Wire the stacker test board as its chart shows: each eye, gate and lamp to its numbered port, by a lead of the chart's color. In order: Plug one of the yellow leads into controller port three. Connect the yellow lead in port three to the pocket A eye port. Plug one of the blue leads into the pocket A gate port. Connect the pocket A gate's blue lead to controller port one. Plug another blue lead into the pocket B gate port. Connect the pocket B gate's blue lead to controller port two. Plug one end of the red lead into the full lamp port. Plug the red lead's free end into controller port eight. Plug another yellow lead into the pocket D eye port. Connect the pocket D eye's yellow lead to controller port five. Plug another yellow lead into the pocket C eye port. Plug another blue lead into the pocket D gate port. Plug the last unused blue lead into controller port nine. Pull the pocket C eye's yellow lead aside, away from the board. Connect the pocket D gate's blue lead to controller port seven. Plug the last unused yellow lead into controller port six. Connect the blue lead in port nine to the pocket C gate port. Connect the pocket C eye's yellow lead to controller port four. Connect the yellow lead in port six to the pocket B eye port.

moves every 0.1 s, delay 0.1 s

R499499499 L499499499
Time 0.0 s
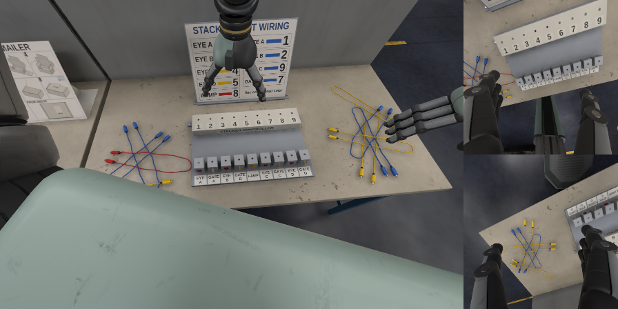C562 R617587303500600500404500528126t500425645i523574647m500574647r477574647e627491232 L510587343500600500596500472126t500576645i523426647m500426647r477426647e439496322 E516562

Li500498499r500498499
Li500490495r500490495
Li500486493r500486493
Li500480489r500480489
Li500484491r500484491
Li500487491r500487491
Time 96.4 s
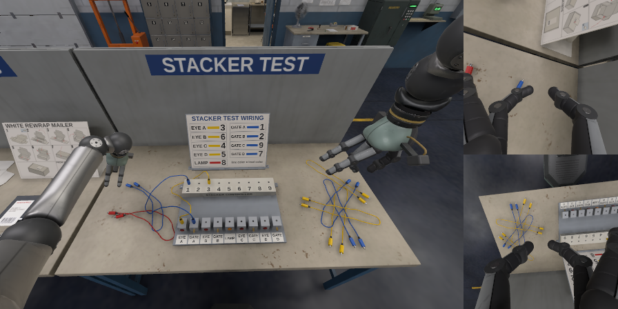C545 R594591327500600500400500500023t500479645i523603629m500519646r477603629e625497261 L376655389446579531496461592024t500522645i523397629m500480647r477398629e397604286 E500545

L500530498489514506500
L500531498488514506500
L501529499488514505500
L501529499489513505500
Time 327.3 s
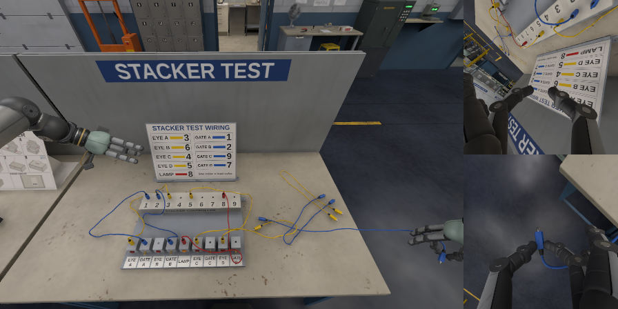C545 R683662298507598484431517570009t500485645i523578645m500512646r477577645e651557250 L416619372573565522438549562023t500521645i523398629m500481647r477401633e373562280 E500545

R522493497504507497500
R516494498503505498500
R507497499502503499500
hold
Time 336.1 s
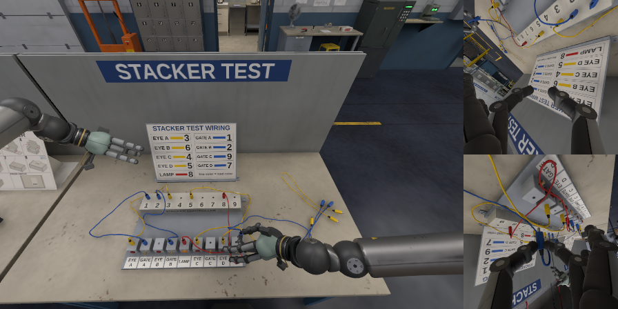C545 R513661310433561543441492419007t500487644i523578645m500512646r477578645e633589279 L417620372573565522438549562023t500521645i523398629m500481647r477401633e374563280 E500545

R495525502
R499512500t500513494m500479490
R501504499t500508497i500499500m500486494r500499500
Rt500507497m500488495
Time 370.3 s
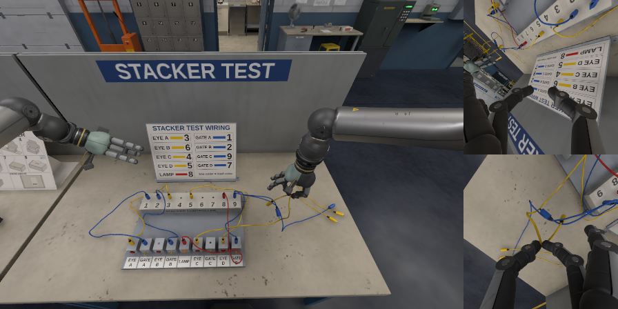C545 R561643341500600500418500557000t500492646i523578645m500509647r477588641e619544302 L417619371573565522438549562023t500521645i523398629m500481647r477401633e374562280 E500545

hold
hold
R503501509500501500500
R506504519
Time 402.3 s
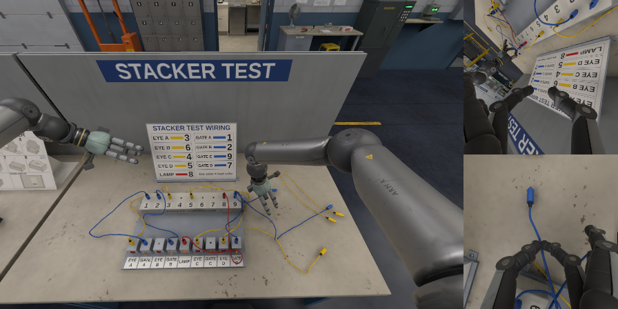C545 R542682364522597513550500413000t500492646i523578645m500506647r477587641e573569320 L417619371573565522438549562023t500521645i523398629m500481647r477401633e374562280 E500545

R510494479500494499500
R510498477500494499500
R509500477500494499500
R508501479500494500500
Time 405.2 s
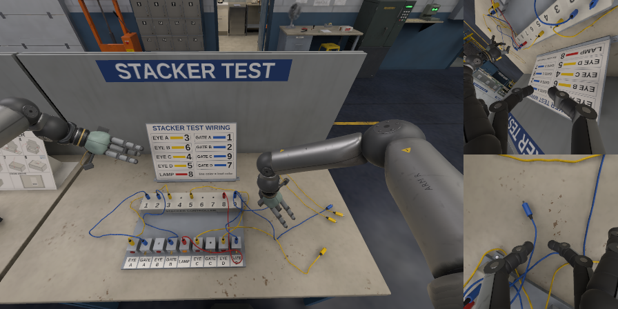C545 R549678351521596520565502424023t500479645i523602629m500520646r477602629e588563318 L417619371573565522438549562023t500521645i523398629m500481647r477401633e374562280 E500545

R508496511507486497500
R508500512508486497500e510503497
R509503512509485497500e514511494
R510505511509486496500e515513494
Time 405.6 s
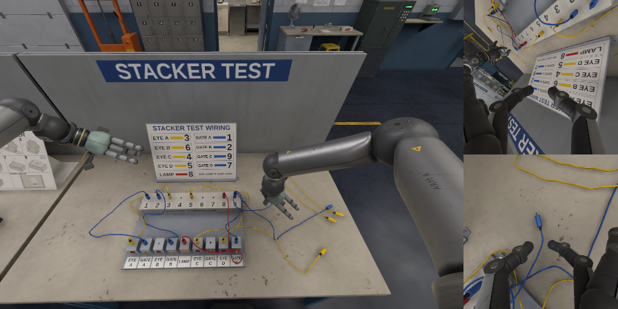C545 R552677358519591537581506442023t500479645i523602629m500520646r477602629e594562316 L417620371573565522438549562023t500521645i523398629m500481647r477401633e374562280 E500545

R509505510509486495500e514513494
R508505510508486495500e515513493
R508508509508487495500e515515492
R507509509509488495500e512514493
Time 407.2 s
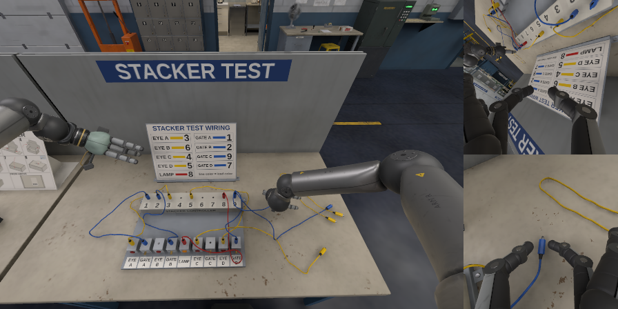C545 R556687366521579558593503463023t500479645i523602629m500520646r477602629e600579310 L417619372573565522438549562023t500521645i523398629m500481647r477401633e374562280 E500545

R498512494500511500500
R499512496500506500500
R501513498500503500500
R501512499
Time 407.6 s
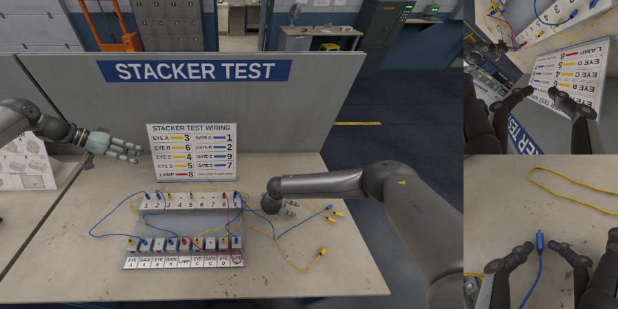C545 R556692364527579555588503453023t500479645i523602629m500520646r477602629e596585310 L417619372573565522438549562023t500521645i523398629m500481647r477401633e374562280 E500545

R501507499
R501503498m500500501r500499501
Rt500503499i500499501m500496499
Rt500507498i500496503m500490497r500497503
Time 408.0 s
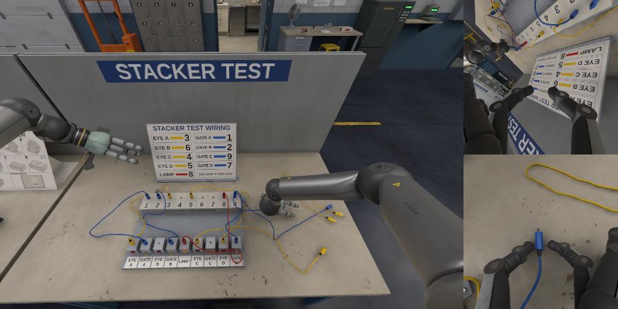C545 R556694365528578556588503452023t500479645i523602629m500519646r477603629e595587311 L417619372573565522438549562023t500521645i523398629m500481647r477401633e374563280 E500545

Rt500511496i500494505m500484494r500494505
Rt500510497i500494505m500487496
Rt500496502i500503498m500508504r500499501
Ri500505496m500511504r500499501
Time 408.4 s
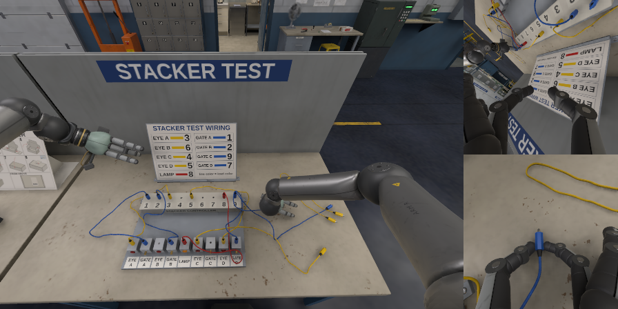C545 R556694365528579555588502453012t500483643i523598633m500512644r477602629e595587310 L417619372573565522438549562023t500521645i523398629m500481647r477401633e374562280 E500545

Rt500494503m500511504
Rt500494502m500510502
Rt500494502m500510503
hold
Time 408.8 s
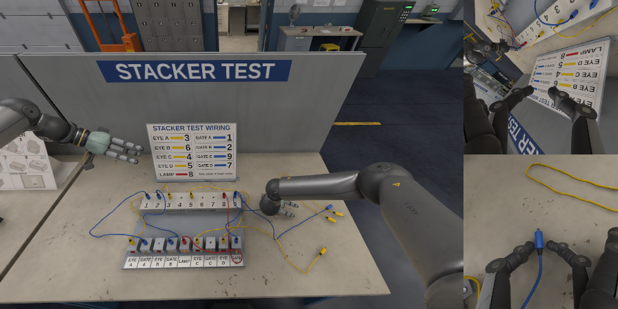C545 R556694365527579556588503453021t500480645i523602629m500518646r477603629e595586311 L417619372573565522438549562023t500521645i523398629m500481647r477401633e374563280 E500545

Rt500501501m500501502r500500501
Rt500505500m500497501
Rm500496501
Rt500507499m500495500
Rt500506500m500495500
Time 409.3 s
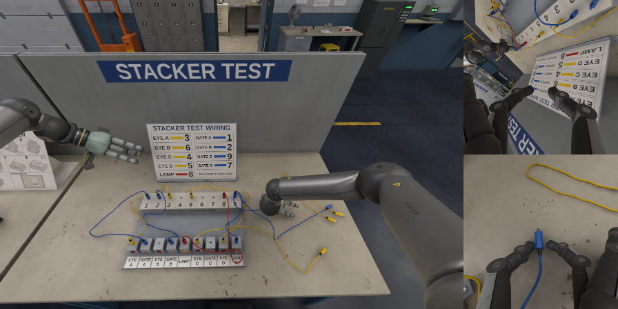C545 R556694365528578556588503453017t500482645i523602629m500517647r477602630e595586311 L417619372573565522438549562023t500521645i523398629m500481647r477401633e374563281 E500545

Rt500506500m500495500
Rt500501499m500498499
Rt500507497i500497503m500488495r500499501
Rt500513494i500494505m500479490r500496504
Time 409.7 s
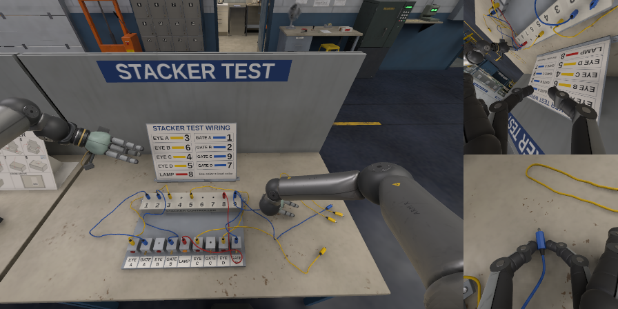C545 R556694365528578556588503452012t500485646i523602629m500515647r477602630e595586311 L417619372573565522438549562023t500521645i523398629m500481647r477401633e374563281 E500545

Rt500516492m500475488r500492507
Ri500494505
Rt500516493i500494505
Ri500493505r500492507
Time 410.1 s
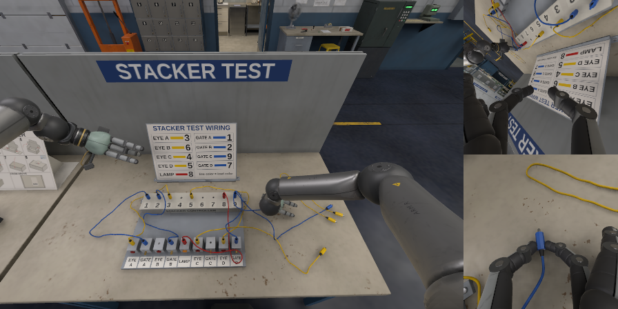C545 R556694365528579555588502452009t500486644i523596634m500513646r477601630e595587310 L417619372573565522438549562023t500521645i523398629m500481647r477401633e374562280 E500545

Ri500493505r500491507
hold
R500499499501500502500i500495503r500490508
R499488499502502504500r500490508
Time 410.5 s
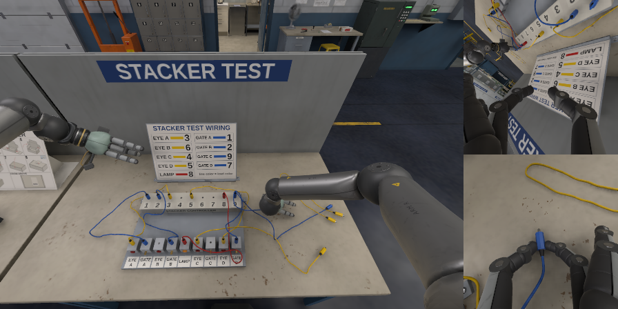C545 R556694365528579555588502452009t500486644i523589640m500513646r477599632e595587311 L417619372573565522438549562023t500521645i523398629m500481647r477401633e374563281 E500545

R496477500504505507500
R495471499506509511500t500514494i500496502m500478490r500495504
R492470498507511513500t500509496i500496502m500486494r500497502
R491472498507512513500t500506498i500496502m500490497
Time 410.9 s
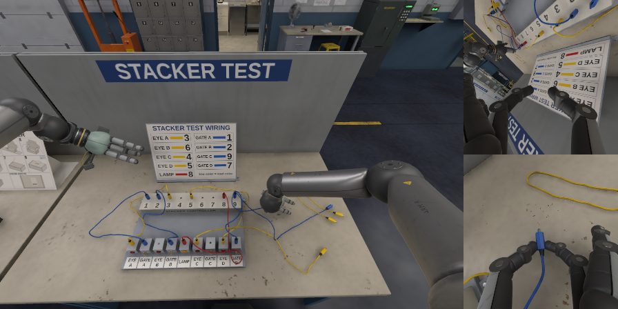C545 R554684364524579557582515444009t500486644i523585642m500513646r477589640e601583308 L417619371573565522438549562023t500521645i523398629m500481647r477401633e374562280 E500545

R490475498507512513500i500496502
R488477498506512514500
R488477499506512514500m500489496
R488477499506512514500
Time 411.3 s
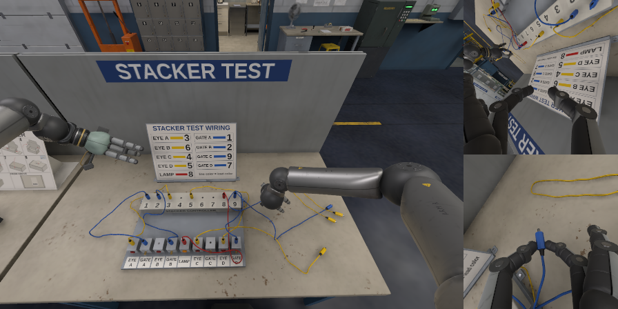C545 R548673364518578560566536434010t500486645i523581644m500513646r477588640e605584307 L417619372573565522438549562023t500521645i523398629m500481647r477401633e374562280 E500545

R488477498505512514500
R487476497505512514500
R487477497505512514500
R488477498504511515500
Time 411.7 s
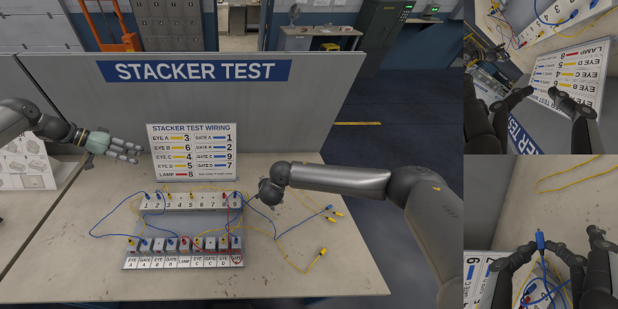C545 R543665364513576563546552428010t500486645i523580644m500513646r477588640e606585305 L417619372573565522438549562023t500521645i523398629m500481647r477401633e374562280 E500545

R488477499504511515500
R488477498504512514500
R487477498504512515500
R487477498503511515500
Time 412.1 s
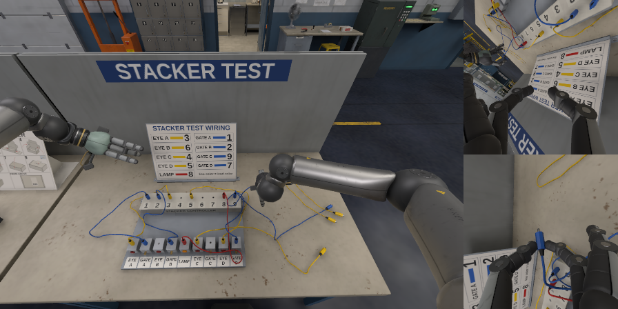C545 R537655363507575566520564425010t500486645i523580644m500513646r477588640e606586305 L417619372573565522438549562023t500521645i523398629m500481647r477401633e374562280 E500545

R487477498503511515500e495497504
R485477498503511515500e493488509
R483479498503511516500e490480512
R481483498502511516500e487479512
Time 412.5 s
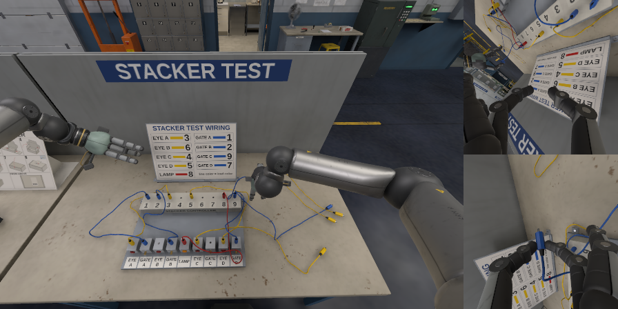C545 R531645363501573569492568427010t500486645i523580644m500513646r477588640e605584306 L417619372573565522438549562023t500521645i523398629m500481647r477401633e374562280 E500545

R479486498502511516500i500499500e486480512
R477490497501511515500e483482513
R476494497501511516500i500498500e482484511
R475496497501511516500e483492509
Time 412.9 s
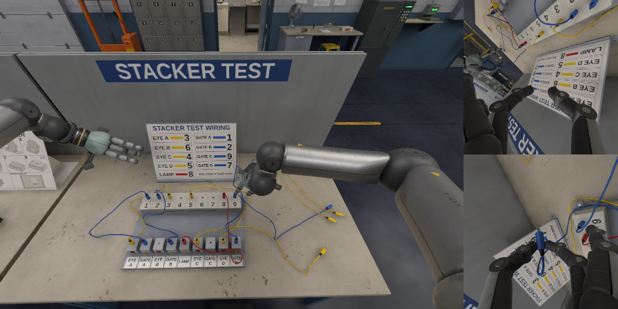C545 R520639363495570571461564433010t500486645i523579645m500513646r477588640e597574313 L417619372573565522438549562023t500521645i523398629m500481647r477401633e374562280 E500545

R475498497501510516500t500509497m500487495e486504504
R475499497500510516500t500508497i500499501
R476499498500510516500t500507497m500489495
R475500497500510516500
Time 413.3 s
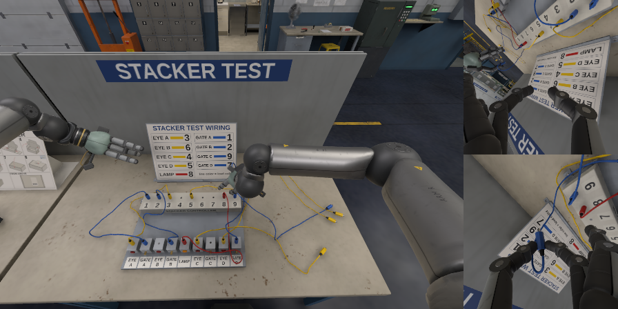C545 R510638362490568572440554441010t500486645i523578645m500513646r477588640e592576315 L417619372573565522438549562023t500521645i523398629m500481647r477401633e374562280 E500545

R475499497500510517500
R475500496500509517500t500508497m500487495e491518495
R475500497500509517500m500488495
R476502497499509516500t500507497
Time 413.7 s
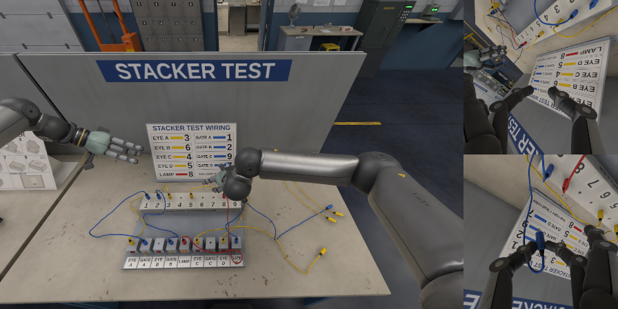C545 R498638361484566574421535451010t500486645i523577646m500513646r477588641e588583314 L417619372573565522438549562023t500521645i523398629m500481647r477401633e374562280 E500545

R478506498499509516500
R480514497499509517500t500509496i500501499m500486494
R486523497499508516500t500511496m500483493e499493503
R493535498499506513500t500513495m500481491e496488505
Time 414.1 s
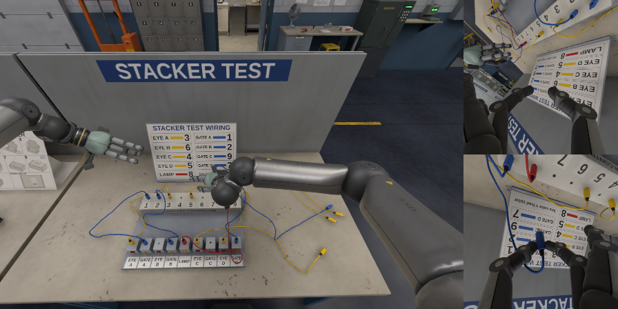C545 R487643361478562575407510464010t500486644i523577645m500513646r477588641e584587313 L417619372573565522438549562023t500521645i523398629m500481647r477401633e374562280 E500545

R498544499500504509500t500514494m500478490e491489506
R501550499t500515493m500476488e484495505
R501545499e481499504
R502535499t500515493
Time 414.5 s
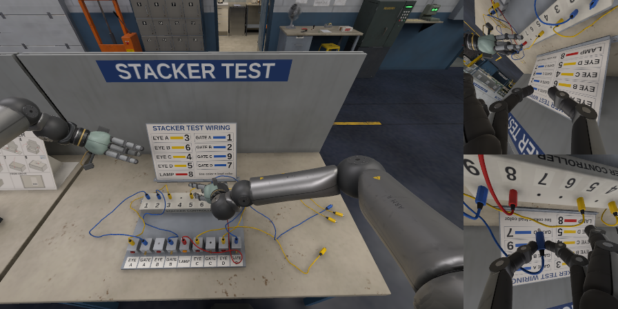C545 R485661360476561576405500469009t500486644i523578645m500513646r477588641e580585315 L417619372573565522438549562023t500521645i523398629m500481647r477401633e374562280 E500545

R502522499
R502510498t500514494i500499501m500478489
Rt500509497m500485494
Rt500506498m500489496
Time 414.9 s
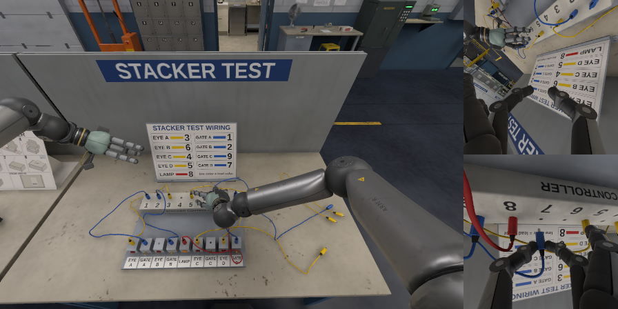C545 R486672360475561576405500469009t500486644i523578645m500513646r477588641e576586315 L417619372573565522438549562023t500521645i523398629m500481647r477401633e374562280 E500545

hold
Rm500489496
hold
hold
R500499500496500500500
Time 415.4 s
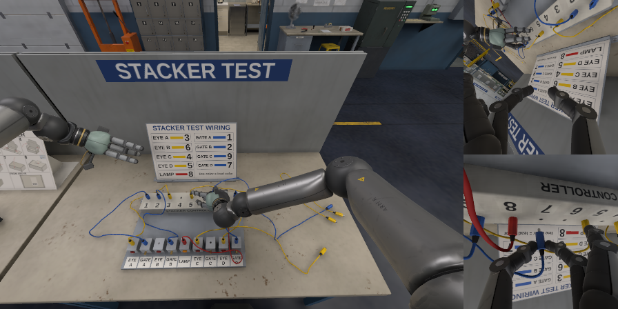C545 R486672360475561575405500469010t500486645i523577646m500513646r477588641e576586315 L417619372573565522438549562023t500521645i523398629m500481647r477401633e374562280 E500545

R499499500492500500500
R500498501489500501500
R500499501488500501500
R500501501490500500500
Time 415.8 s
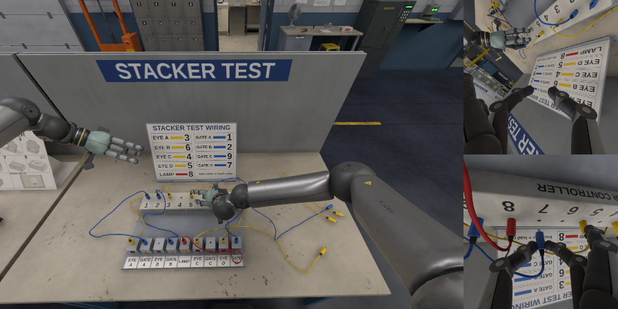C545 R485671361475569567405496469010t500486645i523577646m500513646r477588641e579589313 L417619372573565522438549562023t500521645i523398629m500481647r477401633e374562280 E500545

R500504500494500500500
R500503499
hold
hold
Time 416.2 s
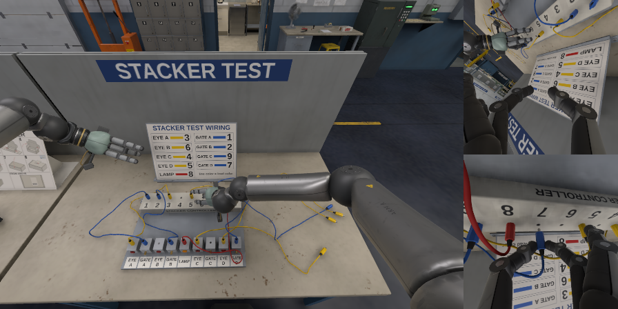C545 R485673361475574562405493469010t500486645i523577646m500513646r477588641e579591312 L417619372573565522438549562023t500521645i523398629m500481647r477401633e374562280 E500545

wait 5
R501498500
hold
hold
hold
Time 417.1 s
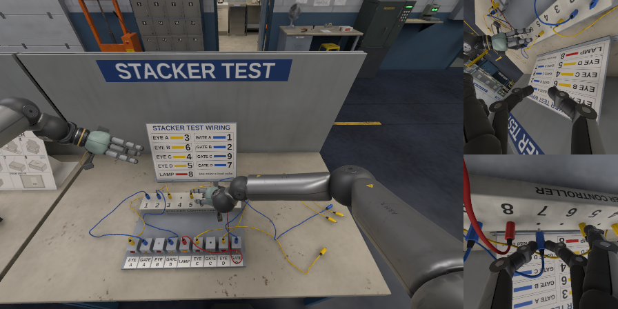C545 R485673362475574562405493469010t500486645i523577646m500513646r477588641e579591312 L417619372573565522438549562023t500521645i523398629m500481647r477401633e374562280 E500545

R501503499
R501506500
R501506500
R501505499
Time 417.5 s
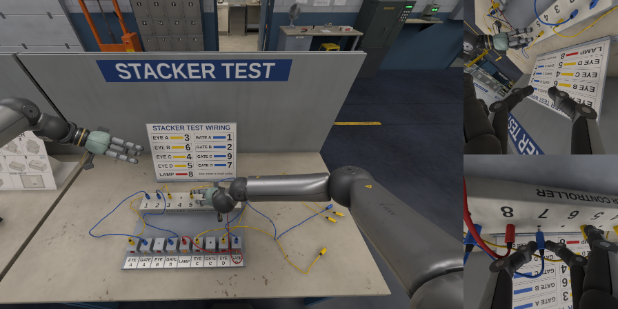C545 R485675362475574562405494469010t500486645i523577646m500513646r477588641e578592312 L417619372573565522438549562023t500521645i523398629m500481647r477401633e374562280 E500545

hold
Rt500508497m500488495
Rt500510496i500501499m500486494
Rt500511496m500483493
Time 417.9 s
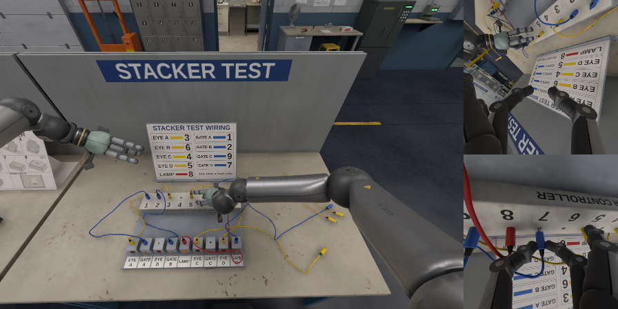C545 R485676362475574562405494469010t500486645i523577646m500513646r477588641e578592312 L417619372573565522438549562023t500521645i523398629m500481647r477401633e374562280 E500545

Rt500513495m500481492
Rt500514494m500479490
Rt500516493m500477489
hold
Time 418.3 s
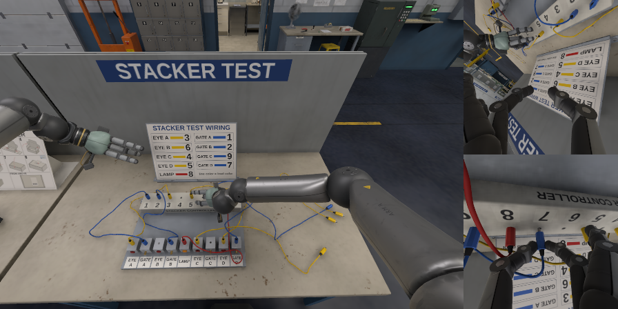C545 R485676362475574562405494469009t500486645i523578645m500513646r477588641e578592312 L417619372573565522438549562023t500521645i523398629m500481647r477401633e374562280 E500545

hold
R501498499
R501496499
R501496498
Rt500511496i500499501m500483493
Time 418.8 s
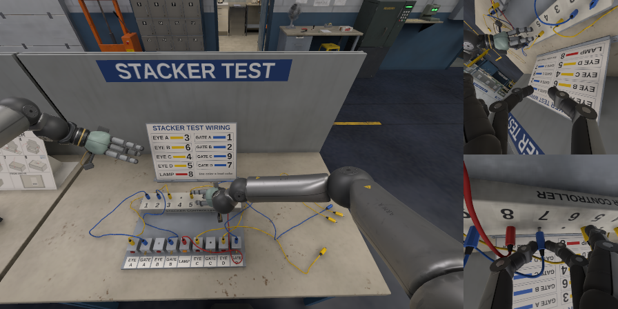C545 R485675362475574562405494469009t500487645i523578645m500513646r477588641e579592312 L417619372573565522438549562023t500521645i523398629m500481647r477401633e374562280 E500545

R501500498t500507497m500489496
R501502498
R501503498
hold
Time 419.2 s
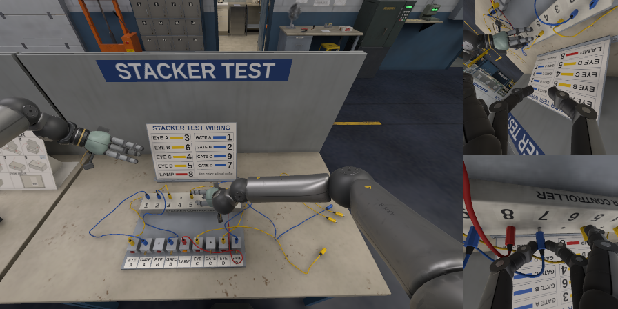C545 R485675362475574562405493469010t500486645i523577646m500514647r477588641e578592312 L417619372573565522438549562023t500521645i523398629m500481647r477401633e374562280 E500545

R501501499t500508497m500487495
Rt500510496i500501499m500485494
Rt500511495m500483492
Rt500513494m500480491
Rt500514494m500478490
Rt500516493m500476488
hold
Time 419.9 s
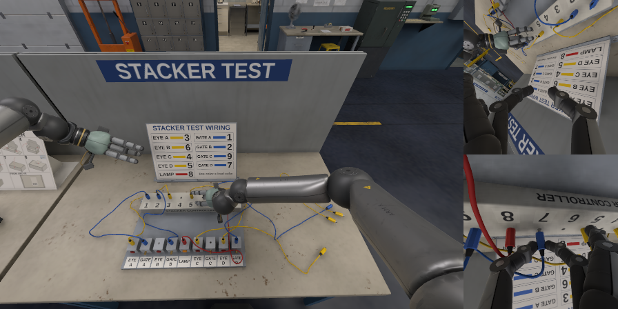C545 R485676362475574562405494469009t500487644i523578645m500513646r477588641e578593312 L417619372573565522438549562023t500521645i523398629m500481647r477401633e374562280 E500545

hold
R500502499t500517492m500473486
R500503500t500518492
R501503499
R501504499
